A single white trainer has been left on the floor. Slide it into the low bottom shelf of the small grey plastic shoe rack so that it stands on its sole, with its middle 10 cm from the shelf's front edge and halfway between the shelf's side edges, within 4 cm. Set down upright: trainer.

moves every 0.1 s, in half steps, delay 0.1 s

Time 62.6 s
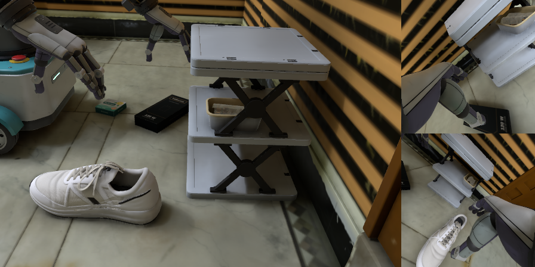C532 R443566393500600500600500504093t515490622i521603619m504605623r487605619l472601598e350475391 L483576473500600500400500496093t515510622i521397619m504395623r487394619l472398598e417511543

hold
R500502500504502500500 L497498512
R502504497508506502500 L493498531
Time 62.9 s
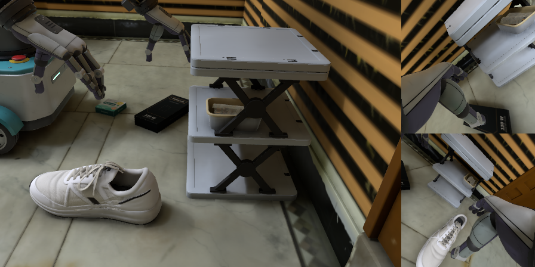C532 R443566393500600500600500503093t515490622i521603619m504605623r487605619l472601598e350475391 L483575473500600500400500496093t515510622i521397619m504395623r487394619l472398598e417511543

R504510493516510505500 L487500555
R505518491529516506500 L482500576
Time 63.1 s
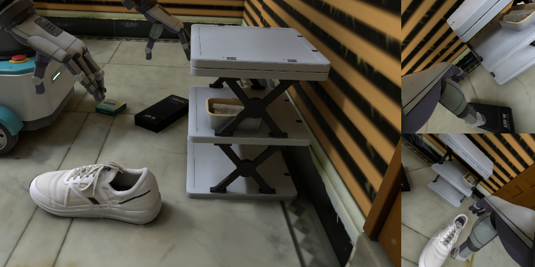C532 R443567393499600504600501501093t515490622i521603619m504605623r487605619l472601598e351475390 L482575477500600500400500496093t515510622i521397619m504395623r487394619l472398598e416511546

R504524490534522506500 L478500585e477480580
R503524488534526506500 L478500590e479474581
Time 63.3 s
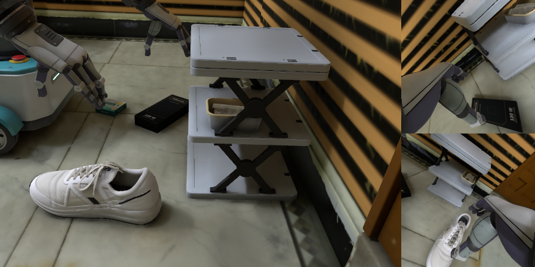C532 R444569392497599517600504494093t515490622i521603619m504605623r487605619l472601598e354474384 L480575486500600500400500496093t515510622i521397619m504395623r487394619l472398598e413510553

R503524488532528505500 L479500588e477470575
R506524487530530504500 L479500584e476468570
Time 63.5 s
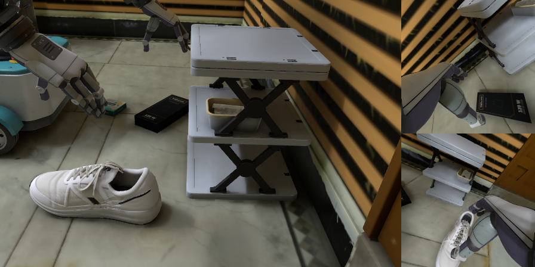C532 R444572391497596529598508484093t515490622i521603619m504605623r487605619l472601598e358473379 L477575496500600500400500496093t515510622i521397619m504395623r487394619l472398598e411507562

R503524488528534503500 L484500568e481472554
R500526488526540500500 L491498546e489480538
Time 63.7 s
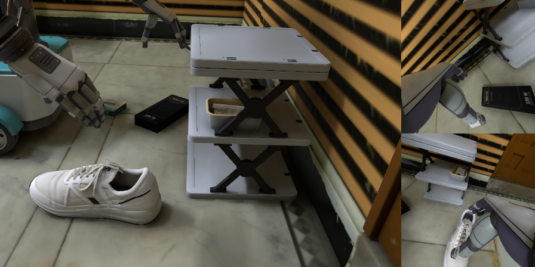C532 R445574390500592540596512474093t515490622i521603619m504605623r487605619l472601598e362472375 L475576505500600500400500496093t515510622i521397619m504395623r487394619l472398598e408503570

R500530488524546496500 L494498525
R499532490521554492500 L496500510
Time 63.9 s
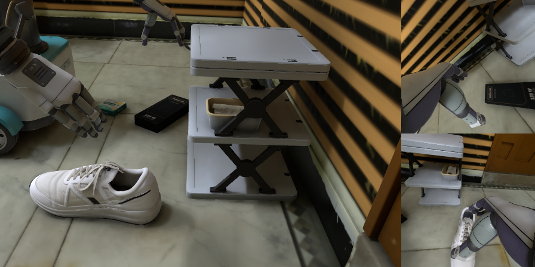C532 R445577390507587549590515460093t515490622i521603619m504605623r487605619l472601598e364472373 L474575509500600500400500496093t515510622i521397619m504395623r487394619l472398598e406501574

R496534491516562489500e495528527 L499500502
R495536492513564487500e487536544
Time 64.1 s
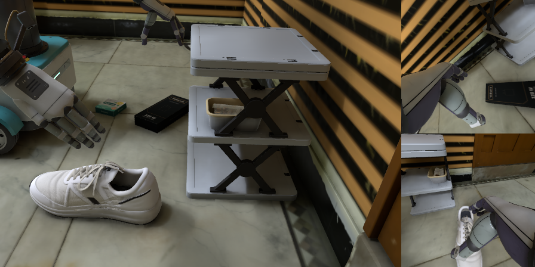C532 R446581389522583552580515442093t515490622i521603619m504605623r487605619l472602598e365474375 L474575510500600500400500496093t515510622i521397619m504395623r487394619l472398598e406500575

R495540492507566485500e480552572
R497540498502566485500
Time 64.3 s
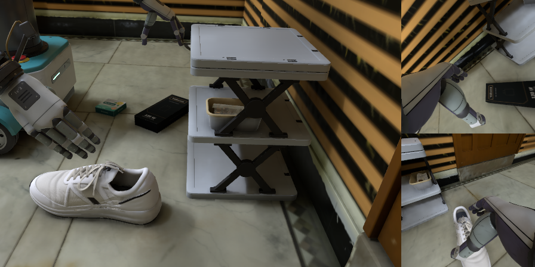C532 R446585387538579548564514425093t515490622i521603619m504605623r487605619l472602598e364478379 L474575510500600500400500496093t515510622i521397619m504395623r487394619l472398598e406500575

R498542499495566490500
R501546498489566495500
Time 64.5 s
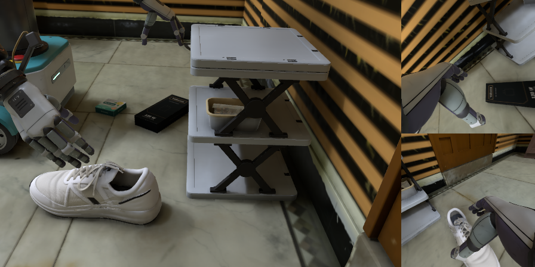C532 R446589387553576536544512411093t515490622i521603619m504605623r487605619l472602598e361485389 L474575510500600500400500496093t515510622i521397619m504395623r487394619l472398598e406500575

R502544501487560502500
R505536503487552506500e529550579
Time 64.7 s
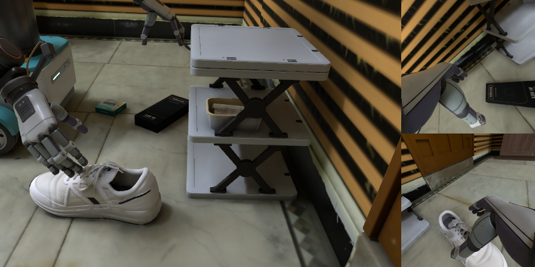C532 R446595386561577519521507402093t515490622i521603619m504605623r487605619l472602598e361492401 L474575510500600500400500496093t515510622i521397619m504395623r487394619l472398598e406500575

R504524505488538509500e530536547
R502514504491524506500e525520520
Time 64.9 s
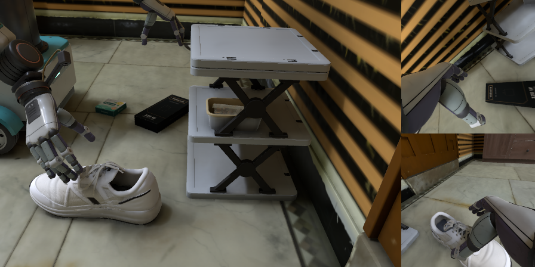C532 R447598386561579504503503400093t515490622i521603619m504605623r487605619l472602598e365497410 L474576510500600500400500496093t515510622i521397619m504395623r487394619l472398598e406500575

R502506501495512504500e515510507
R503502499499504502500
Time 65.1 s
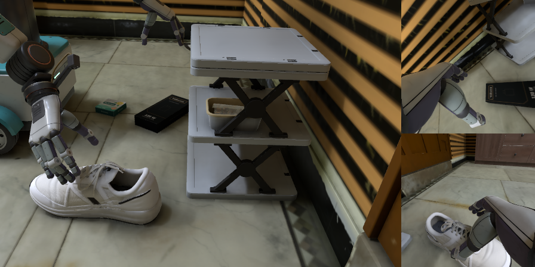C532 R447599386559581497495500400093t515490622i521603619m504605623r487605619l472602598e367500412 L474575510500600500400500496093t515510622i521397619m504395623r487394619l472398598e406500575

hold
hold
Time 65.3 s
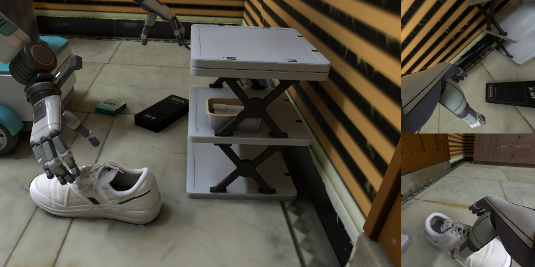C532 R447600386559581497494500400093t515490622i521603619m504605623r487605619l472602598e368500412 L474575510500600500400500496093t515510622i521397619m504395623r487394619l472398598e406500575

R498502499
R496516500
R495534501
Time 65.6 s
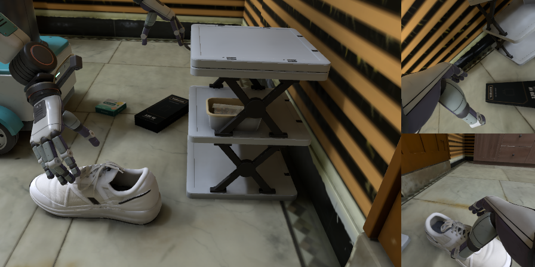C532 R447600386559581497495500400093t515490622i521603619m504605623r487605619l472602598e368500412 L474575510500600500400500496093t515510622i521397619m504395623r487394619l472398598e406500575

R496548502500502500500
R497556501
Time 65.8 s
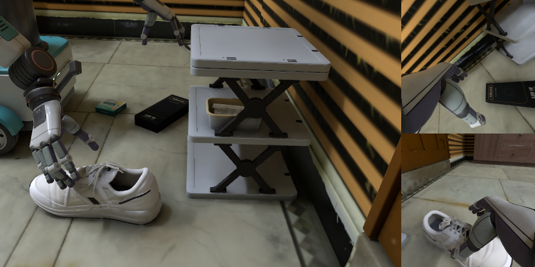C532 R446604386559581497495500400093t515490622i521603619m504605623r487605619l472602598e371502413 L474575510500600500400500496093t515510622i521397619m504395623r487394619l472398598e406500575

R498558499
R498552499
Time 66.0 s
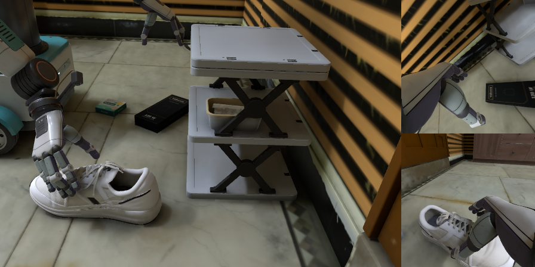C532 R446610386559581496494500400093t515490622i521603619m504605623r487605619l472602598e376505414 L474575510500600500400500496093t515510622i521397619m504395623r487394619l472398598e406500575

R499538502
R500522500
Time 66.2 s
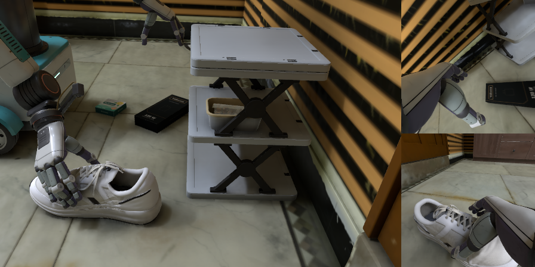C532 R446616386559581496494500400093t515490622i521603619m504605623r487605619l472602598e382507415 L474575510500600500400500496093t515510622i521397619m504395623r487394619l472398598e406500575

R500510500
hold
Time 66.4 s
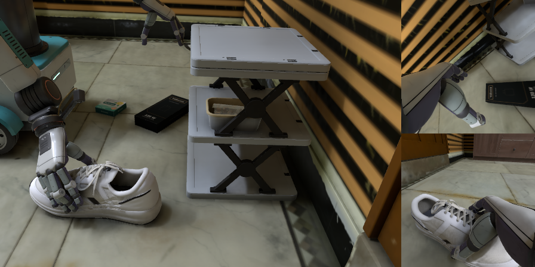C532 R446619386559581496494500400093t515490622i521603619m504605623r487605619l472602598e386509416 L474575510500600500400500496093t515510622i521397619m504395623r487394619l472398598e406500575

hold
hold
Rt500504500i500497501m500497500r500497500l500498501
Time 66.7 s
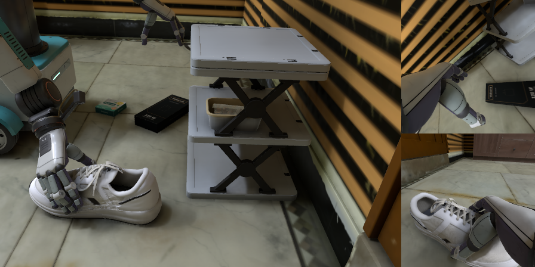C532 R446619386559581496494500400093t515490622i521603619m504605623r487605619l472602598e386509416 L474575510500600500400500496093t515510622i521397619m504395623r487394619l472398598e406500575

Rt500507500i500494502m500493500r500493500l500495503
Rt500501500i500491502m500490500r500491500l500493503
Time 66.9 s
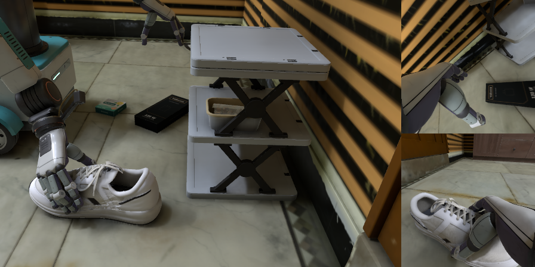C532 R446619386559581496494500400093t515492622i521602620m504603623r488603620l472600599e386509416 L474575510500600500400500496093t515510622i521397619m504395623r487394619l472398598e406500575

Rt500498500i500490502m500489500r500490500l500502499
Ri500491502m500489500r500490500
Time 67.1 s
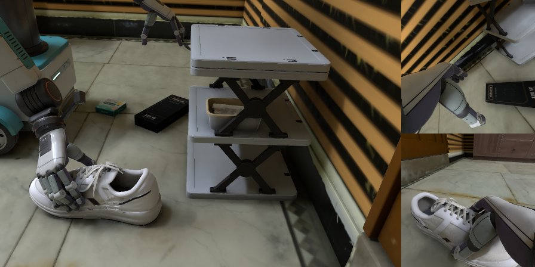C532 R446619386559581496494500400089t516492622i521595621m504596623r488597620l472597601e386509416 L474575510500600500400500496093t515510622i521397619m504395623r487394619l472398598e406500575

Ri500493501m500489500r500498500
Ri500492501m500502500r500503500
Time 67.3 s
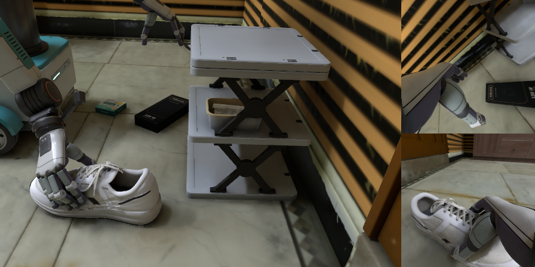C532 R446619386559581496494500400086t516489622i521590622m504591623r487593620l472601599e386509416 L474575510500600500400500496093t515510622i521397619m504395623r487394619l472398598e406500575

Rt499509502m500499500r500499500
Rt500527503i499486501m500494500l500499500
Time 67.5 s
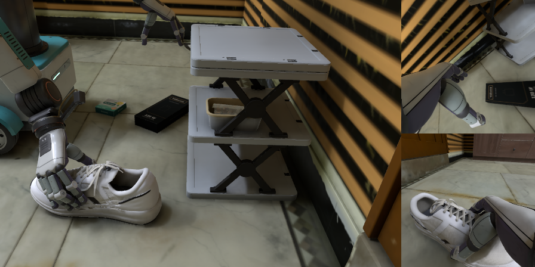C532 R446619386559581496494500400086t516489622i521588623m504592623r487595620l472602598e386509416 L474575510500600500400500496093t515510622i521397619m504395623r487394619l472398598e406500575

Rt501542500i499478500m500488499r500496500l500499501
Rt501546498i499476499m500488499r500495500l500499501
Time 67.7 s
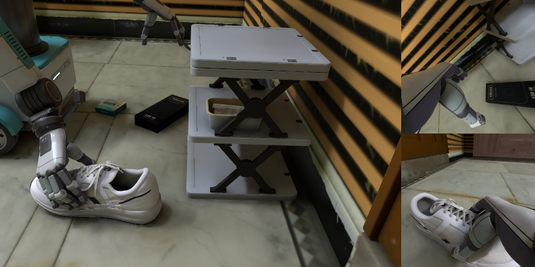C532 R446619386559581496494500400082t516492622i521588623m504591623r487592620l472601599e386509416 L474575510500600500400500496093t515510622i521397619m504395623r487394619l472398598e406500575

Rr500495500
Rr500494500
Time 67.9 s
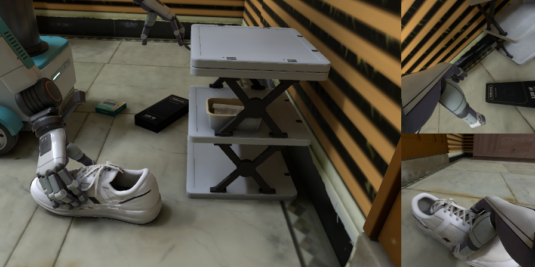C532 R446619386559581496494500400078t516495623i521587623m504589623r487591619l472600599e386509416 L474575510500600500400500496093t515510622i521397619m504395623r487394619l472398598e406500575

Ri500476499m500489499r500494500l500499501
R500496500m501489499l500498501
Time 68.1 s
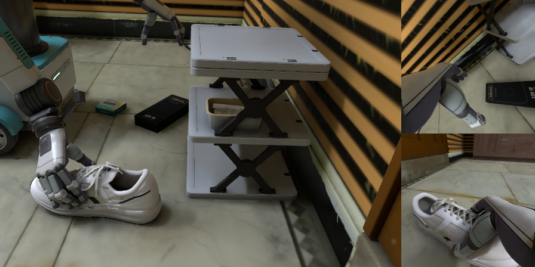C532 R446619386559581496494500400076t516497623i521586623m504589623r487590619l472600599e386509416 L474575510500600500400500496093t515510622i521397619m504395623r487394619l472398598e406500575

R500488500499500497500t501541496r501494500
R500476500
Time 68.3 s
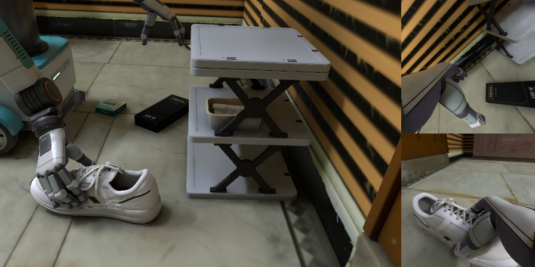C532 R446619386559581497494500400075t516497623i521586623m504588623r487590619l472599600e386509416 L474576510500600500400500496093t515510622i521397619m504395623r487394619l472398598e406500575

R498462499499500495500
R500458500500500493500
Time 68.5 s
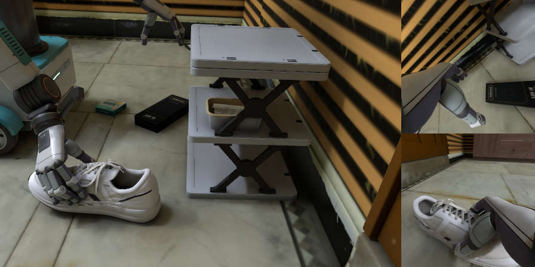C532 R446616386560580496494500400074t515498623i522586623m504588623r488590619l472598600e383508416 L474575510500600500400500496093t515510622i521397619m504395623r487394619l472398598e406500575

R500462500499500495500
R500474500
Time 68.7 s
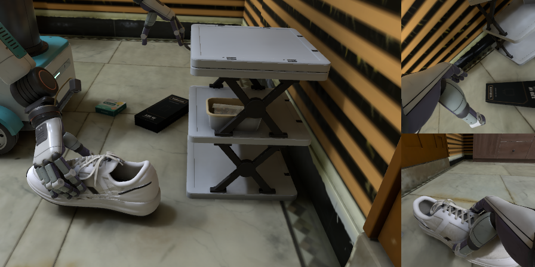C532 R446611386561579496494500400074t515498623i522586623m504589623r488590619l472598600e378506415 L474575510500600500400500496093t515510622i521397619m504395623r487394619l472398598e406500575

hold
R500496500
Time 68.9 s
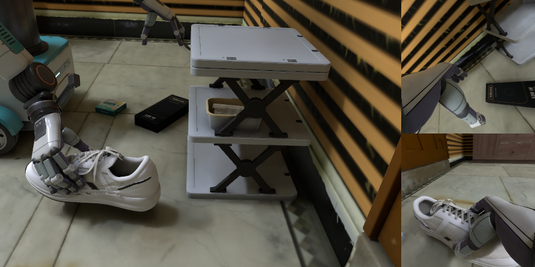C532 R446609386562578496494500400074t515498623i522586623m504589623r488590619l472598600e376505415 L474575510500600500400500496093t515510622i521397619m504395623r487394619l472398598e406500575

hold
R498498499499500497500
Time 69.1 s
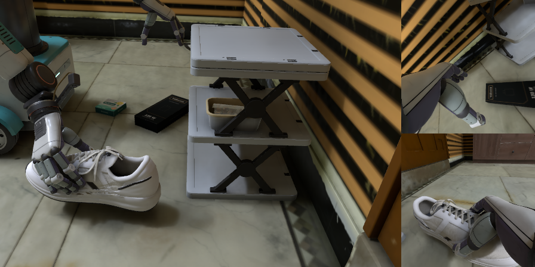C532 R446609386562578496494500400074t515498623i522586623m504589623r488590619l472598600e375505415 L474575510500600500400500496093t515510622i521397619m504395623r487394619l472398598e406500575

hold
R500498500
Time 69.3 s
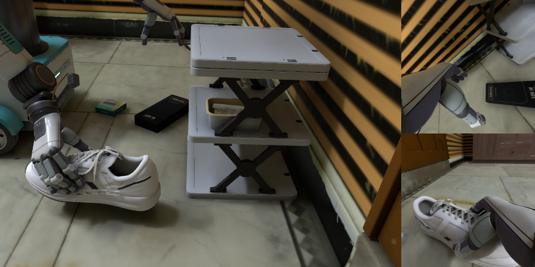C532 R446609386562578496494499400074t515498623i522586623m504589623r488590619l472598600e376505415 L474575510500600500400500496093t515510622i521397619m504395623r487394619l472398598e406500575

hold
R506498509500498500500
R518498525502496501500e509502496
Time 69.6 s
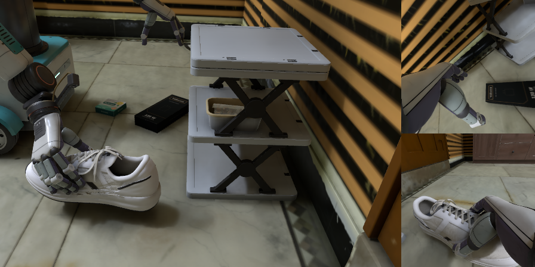C532 R446609386563578496494499400074t515498623i522586623m504589623r488590619l472598600e376505415 L474575510500600500400500496093t515510622i521397619m504395623r487394619l472398598e406500575

R531500545502494501500e519506493
R540500562502492501500e522510506
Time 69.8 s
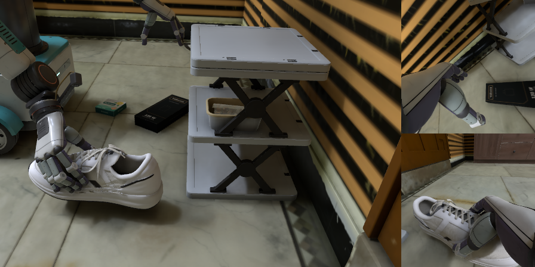C532 R448609389562578497495500400074t515498623i522586623m504589623r488590619l472598600e376505415 L474575510500600500400500496093t515510622i521397619m504395623r487394619l472398598e406500575

R541502572503490499500e520512521
R539502571501488498500e521514527
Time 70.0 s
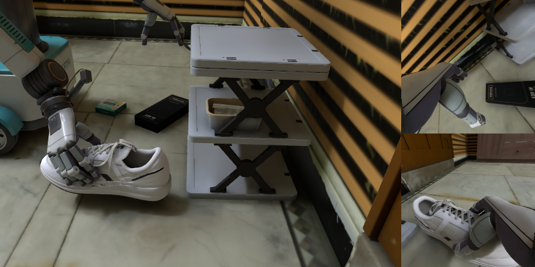C532 R452610395562579499498500400074t515498623i522586623m504589623r488590619l472598600e379506415 L474576510500600500400500496093t515510622i521397619m504395623r487394619l472398598e406500575

R538504565501490498500e521514527
R540502562502492497500e524512526
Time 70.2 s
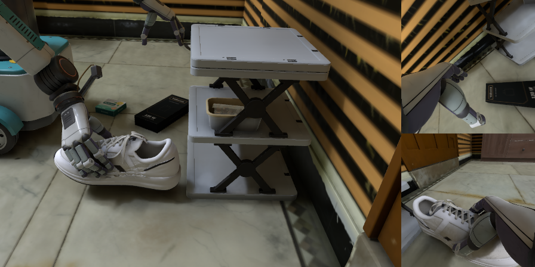C532 R456610403562579502503501400074t515498623i522586623m504589623r488590619l472598600e381507418 L474576510500600500400500496093t515510622i521397619m504395623r487394619l472398598e406500575

R544502555504492498500e529512525
R551502547503494499500e538512523
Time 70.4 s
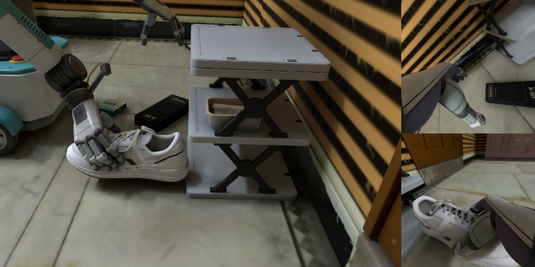C532 R461611410562578505506501400074t515498623i522586623m504589623r488590619l472598600e384509421 L474576510500600500400500496093t515510622i521397619m504395623r487394619l472398598e406500575

R558502540501496498500e545514523
R562502533e550514521
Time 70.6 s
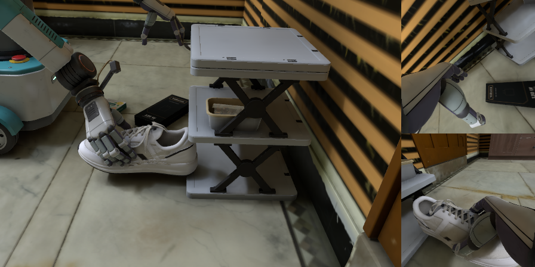C532 R466611416562578507508502400074t515498623i522586623m504589623r488590619l472598600e388510424 L474575510500600500400500496093t515510622i521397619m504395623r487394619l472398598e406500575

R565502528502498497500
R567500525502498497500
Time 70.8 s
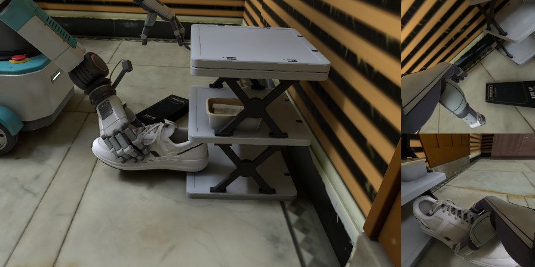C532 R473612419563577507509502400074t515498623i522586623m504589623r488590619l472598600e394512426 L474576510500600500400500496093t515510622i521397619m504395623r487394619l472398598e406500575

R569500521502498497500
R569500521
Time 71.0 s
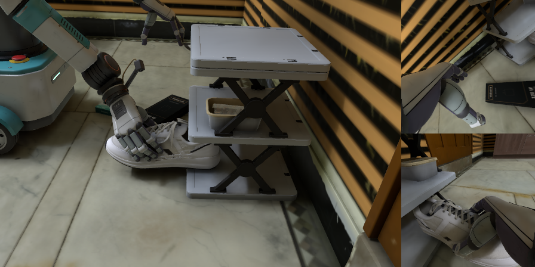C532 R481612422564577509510503401074t515498623i522586623m504589623r488590619l472598600e400513429 L474575510500600500400500496093t515510622i521397619m504395623r487394619l472398598e406500575

R566500519501500498500
R562502517501500498500
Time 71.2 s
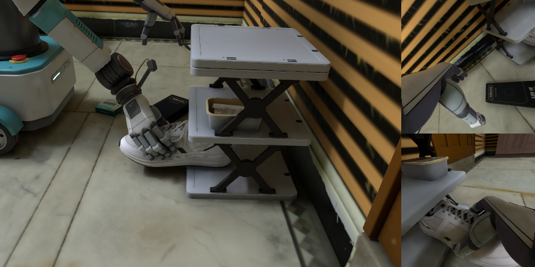C532 R489612425564576509510503401074t515498623i522586623m504589623r488590619l472598600e408513431 L474575510500600500400500496093t515510622i521397619m504395623r487394619l472398598e406500575

R552506511501500498500
R539510505501500498500
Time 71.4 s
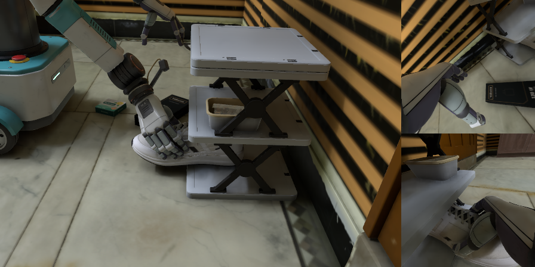C532 R496613427565576510510504401074t515498623i522586623m504589623r488590619l472598600e415513433 L474575510500600500400500496093t515510622i521397619m504395623r487394619l472398598e406500575

R522510502
R511506502
